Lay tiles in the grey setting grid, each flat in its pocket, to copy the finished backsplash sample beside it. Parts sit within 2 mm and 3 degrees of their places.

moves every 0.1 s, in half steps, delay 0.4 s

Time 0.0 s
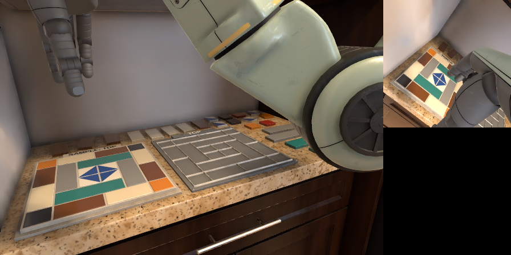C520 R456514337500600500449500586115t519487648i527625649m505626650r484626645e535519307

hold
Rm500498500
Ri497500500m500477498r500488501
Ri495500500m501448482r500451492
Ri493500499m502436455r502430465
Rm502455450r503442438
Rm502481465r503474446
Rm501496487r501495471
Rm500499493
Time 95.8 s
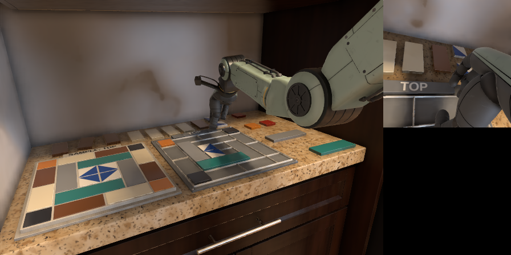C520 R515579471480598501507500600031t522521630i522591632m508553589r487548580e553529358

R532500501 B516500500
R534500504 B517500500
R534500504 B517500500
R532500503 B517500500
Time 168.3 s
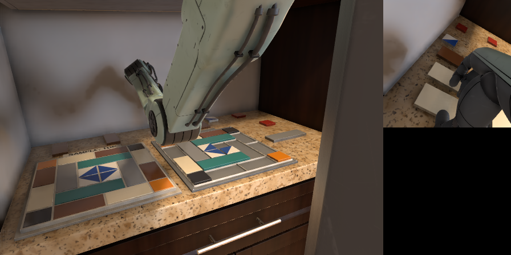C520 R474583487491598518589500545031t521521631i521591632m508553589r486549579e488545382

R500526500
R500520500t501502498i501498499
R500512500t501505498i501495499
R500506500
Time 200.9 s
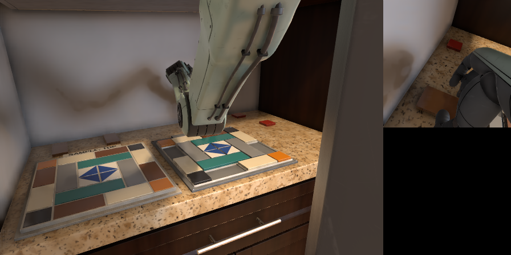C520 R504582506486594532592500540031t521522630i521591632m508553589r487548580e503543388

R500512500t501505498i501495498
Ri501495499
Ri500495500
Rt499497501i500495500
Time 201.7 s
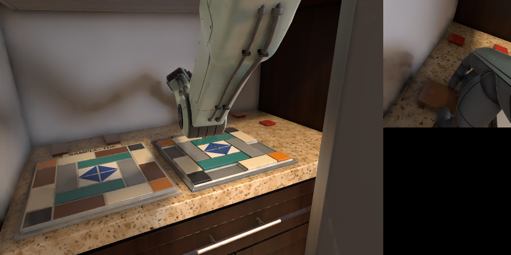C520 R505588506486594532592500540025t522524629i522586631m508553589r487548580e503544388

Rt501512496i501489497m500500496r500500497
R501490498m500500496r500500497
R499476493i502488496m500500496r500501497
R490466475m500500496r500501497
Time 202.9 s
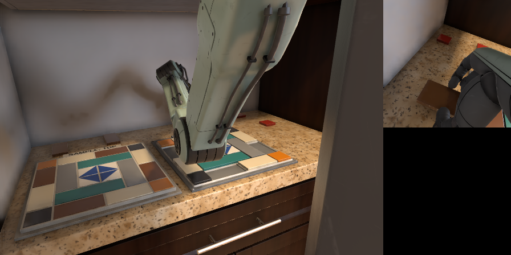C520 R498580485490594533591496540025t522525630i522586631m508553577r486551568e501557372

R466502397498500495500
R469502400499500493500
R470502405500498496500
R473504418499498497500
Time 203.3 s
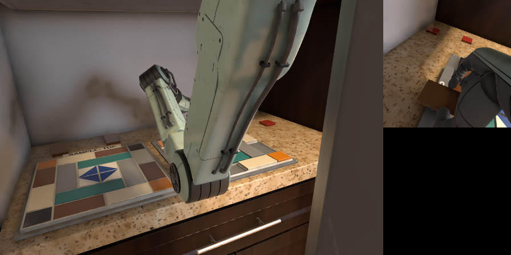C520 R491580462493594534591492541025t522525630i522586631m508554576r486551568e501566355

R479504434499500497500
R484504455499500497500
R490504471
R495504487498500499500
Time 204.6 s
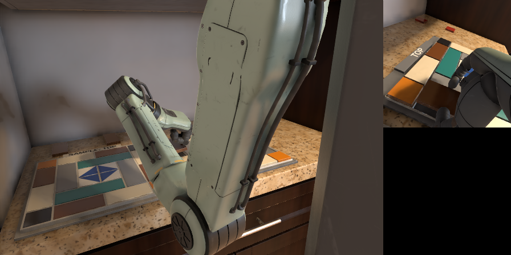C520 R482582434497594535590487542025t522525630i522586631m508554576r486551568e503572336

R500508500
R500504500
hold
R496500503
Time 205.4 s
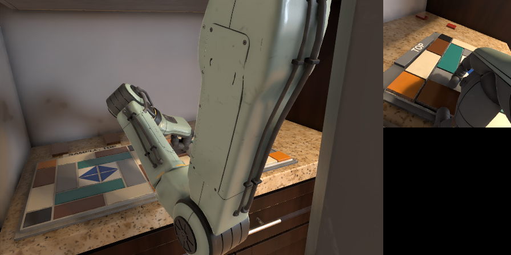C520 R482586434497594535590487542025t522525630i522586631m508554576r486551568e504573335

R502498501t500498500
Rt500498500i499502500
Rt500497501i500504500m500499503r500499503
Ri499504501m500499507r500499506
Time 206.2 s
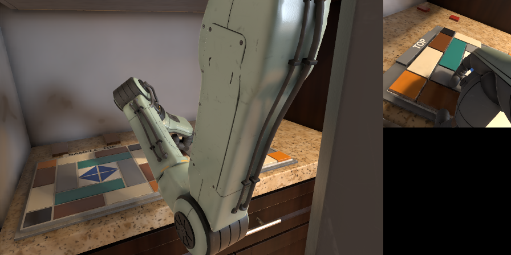C520 R482586435489594531591497542030t522522630i522590631m508553579r487550571e504573336

R478476514r500500501
R456478527500498500500m500500501r500500501
R436486540499498502500m500500501
R424492547r500500501
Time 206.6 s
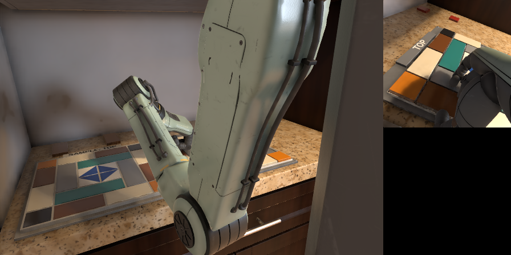C520 R481583435489594531591497542031t522521631i521591632m508553588r487549578e503572337

R415496552
R414498554501498503500
R414498554
R412498553501498503500
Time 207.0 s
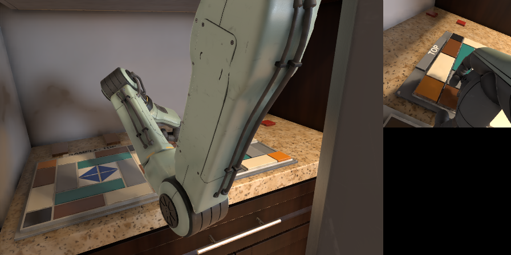C520 R468580443488595530590497543031t522521631i521591632m508553589r487549579e494568347

R412498553501498503500
R414498554501498503500
R416500550500498504500
R422502546
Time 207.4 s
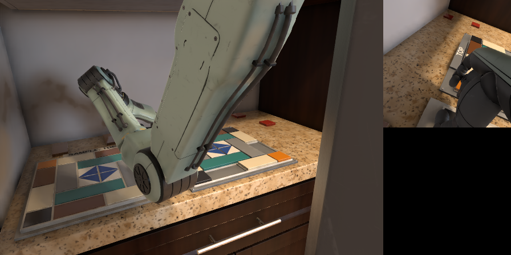C520 R448580455488594530590498543031t522521631i521591632m508553589r487548580e481558359

R433504541503498504500
R446506534
R462508524501498503500
R477508515
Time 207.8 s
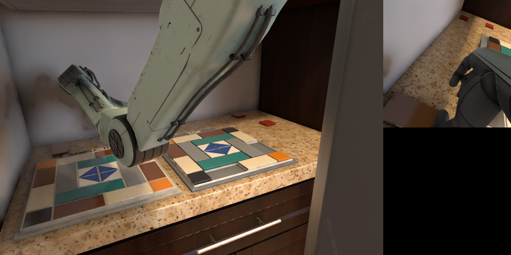C520 R430580466486594530590499544031t522521631i521591632m508553589r487548580e469545369

R489506508
hold
hold
hold
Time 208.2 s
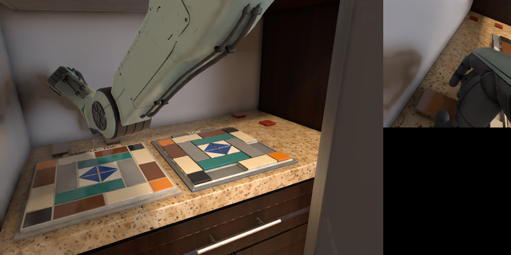C520 R420582472485594530589500545031t522521631i521591632m508553589r487548580e462535374

R502502496496500498500
R504506493491500496500
R506508487487500494500
R509508486486500493500
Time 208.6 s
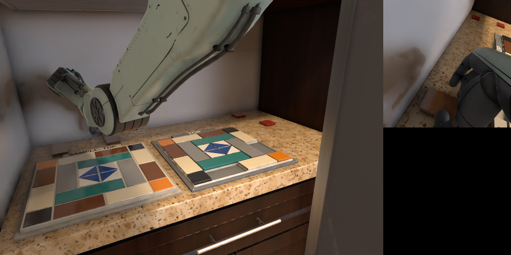C520 R420582472485594531589500545031t522521631i521591632m508553589r487548580e462535375

R506508487487500494500
R504506491489500495500
R502506496
R501506498
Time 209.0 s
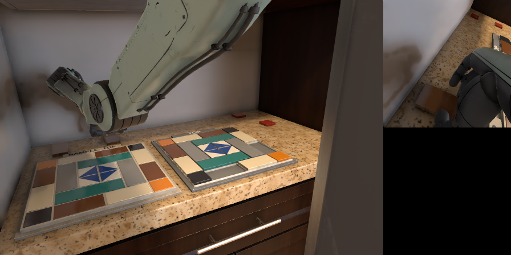C520 R421584469489597522589500545031t522521631i521591632m508553589r487548580e461532376

R501512498
R500516500t500502498i500499498
R500512500t500505498i501495498
R500504500
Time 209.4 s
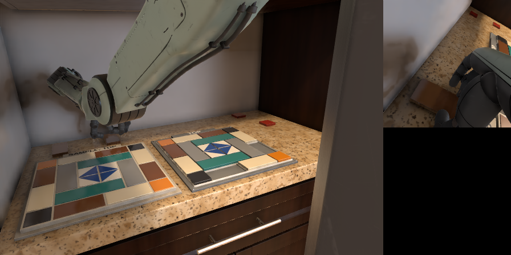C520 R422586468491598518589500545031t522521631i521591632m508553589r487548580e460531377

R500502500i500496500
Rt499497501i500498500
Rt500501501i501496499m500500499r500500499
Rt500505499i501493497m500500496r500500496
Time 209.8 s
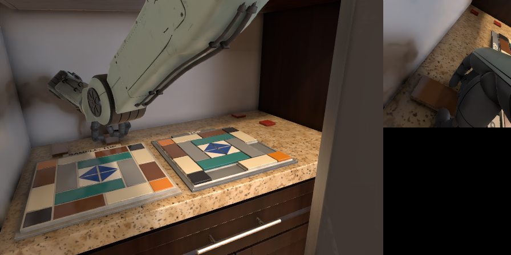C520 R422588468491598518589500545026t522525629i522587630m508553589r487548580e460531377

Rt502511496i502489496
Rt501511496m500500496r500500496
R500498500t501512496m500500496r500500497
R503488499m500500496r500500497
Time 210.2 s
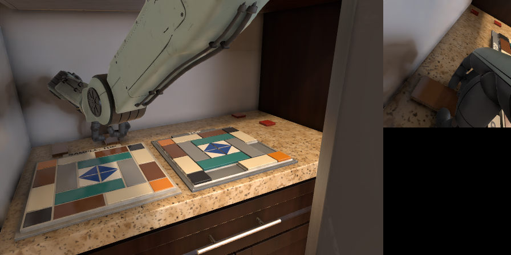C520 R422588468491598518589500545026t522524630i523585630m508553587r487549578e460531377

R505478498500498500500t500511496m500500496r500501497
R513474491500492500500i502488496m500500496r500501497
R525474481501488498500
R534478476501486498500m500500497r500501497
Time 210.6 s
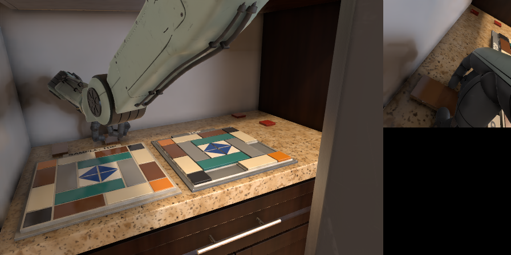C520 R422587468491598518589500545025t522525630i523585630m508553582r487549573e460531377

R540484473501482498500
R544490470501480498500m500501498r500501498
R546494469501480498500
R552496465501476498500
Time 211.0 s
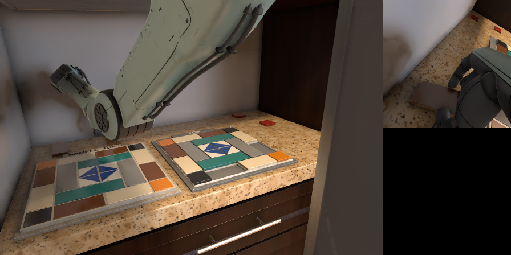C520 R427582464490598517585499552025t522525629i523586631m508553578r487550570e466541372

R560498458501474498500r500501499
R564500456503472499500
R570500452503468499500
R575500447503466499500
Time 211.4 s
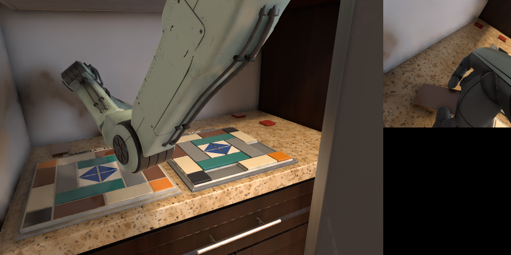C520 R438580457488598516575498566025t522525629i523586631m508554576r486551568e477554363

R580500446503466499500
R584502443503464499500
R584502441503462499500
R584500441503462499500
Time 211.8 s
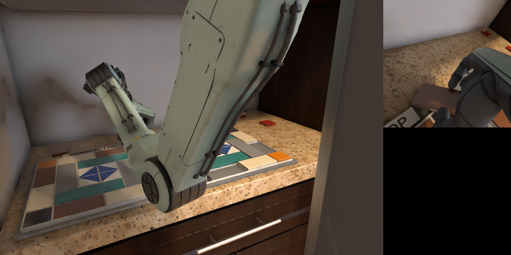C520 R453580446485598515557496582025t522525629i523586631m508554576r486552567e493567349

R586500442503462499500
R584502443503462499500
R577500446503466499500
R571500450503468499500
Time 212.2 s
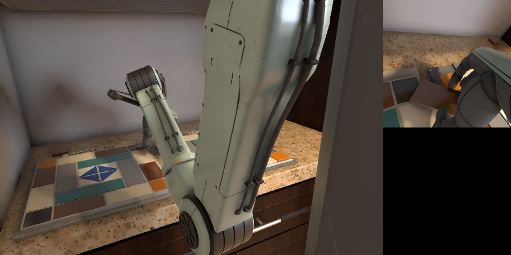C520 R472580433481597513531493595025t522525629i523586631m508554576r486552567e510574331

R567500455503470499500
R562500459500474500500
R559502462500474500500
R557502461503474499500
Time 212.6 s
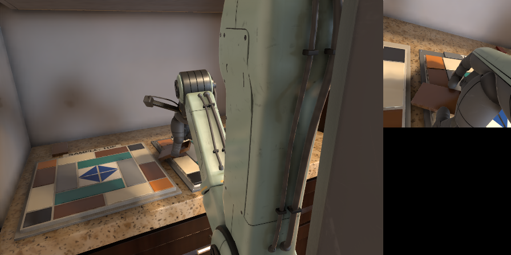C520 R489580421478597510503491600025t522525629i523586631m508554576r486552567e518576314

R557502461502474501500
R557500461500474500500
R556502463500476500500
R552504467500476500500
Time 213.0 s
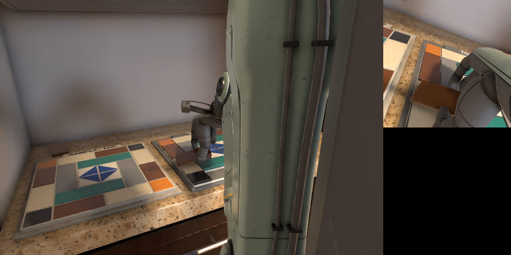C520 R503580411476597507483488598025t522525629i523586631m508554576r486552567e517575307

R539506475498482499500
R527506482498488499500
R513504491
R505502498498498499500
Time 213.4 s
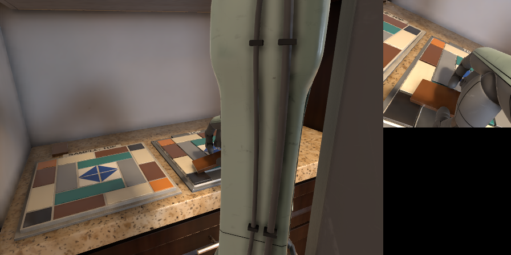C520 R515580403474597505464486592025t522525629i523586631m508554576r486552567e514575307

R500500500
R500500500498500499500
hold
R502500501499500502500
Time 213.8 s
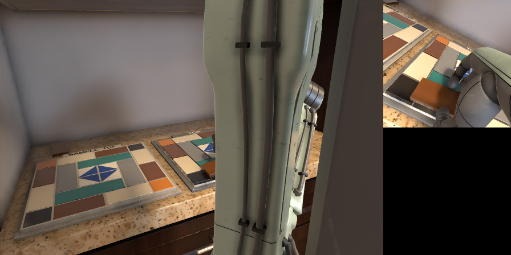C520 R519581400474597503459486590025t522525629i523586631m508554576r486552567e515575309

R505502503499498506500
R509504504501498512500
R513506506502498514500
R511504505501498512500
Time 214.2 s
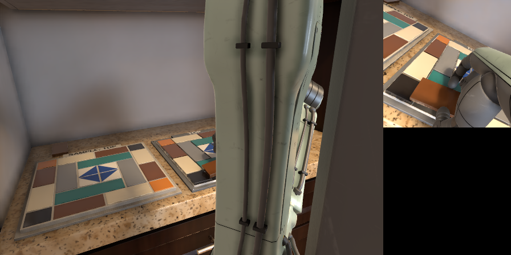C520 R519581400474596502459487590025t522525629i523586631m508554576r486552567e515575310

R509502504500500509500
R505502503
R502506501501500503500
R500510500
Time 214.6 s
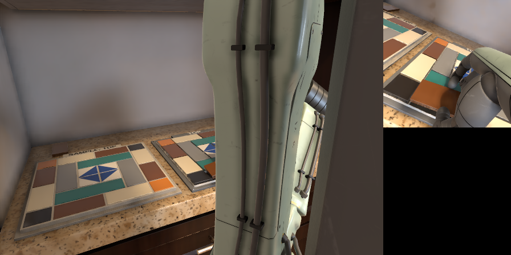C520 R521582401465594503459482589025t522525629i523586631m508554576r486552567e516576312

R501514498
R501512498
R498508499
R498506499
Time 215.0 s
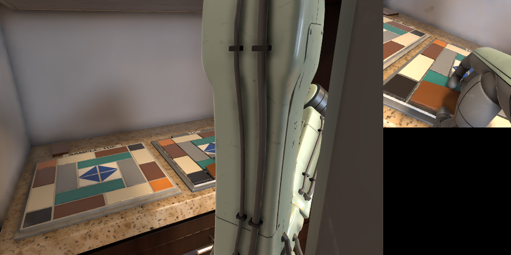C520 R521583402462593503459481589025t522525629i523586631m508554576r486552567e516576312

Rt499509498i502487494
R497504496
R496504494498500499500t499508498i501488495
R495504497491500496500t500504499i500495499
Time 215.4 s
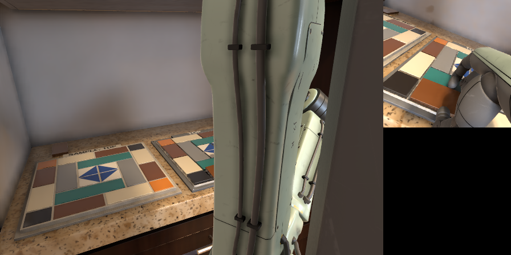C520 R521585401462593503460481589025t523526629i523586631m508554576r486552567e515576311

R496504503480500490500t501500499i500501501
R498502504482500491500
Rt501499499i500502500
Rt500498500
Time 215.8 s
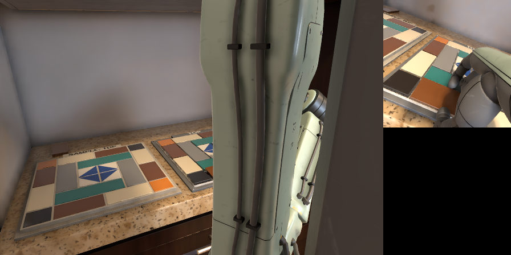C520 R521586401464593500459484590025t521525629i522586631m508554576r486552567e515576311

Rt500497501i500503500
Rt499497503i499504501m500499505r500498504
Rt499498502i499503501m500499507r500499506
R502498501m500500507r500499506
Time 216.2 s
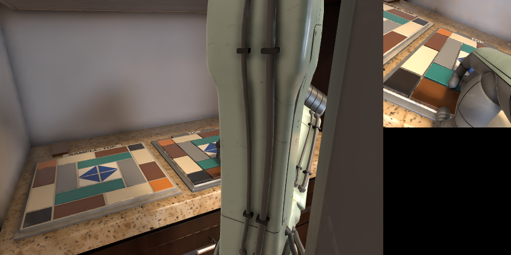C520 R520586401468594492459493591027t523524628i523588632m508554576r486552567e517576314

R500490500m500500507r500499506
R497480501
R479476507500494500500m500499504r500499504
R455478516501486498500r500499503
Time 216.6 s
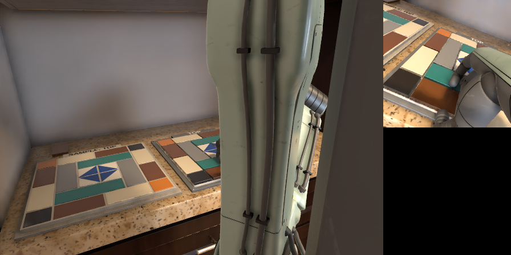C520 R521586401467594493459493591031t522521631i522591632m508553582r486550573e517576314

R432484525501478494500m500500502
R414490531501474494500
R404496533503472495500r500500501
R401498534504470495500
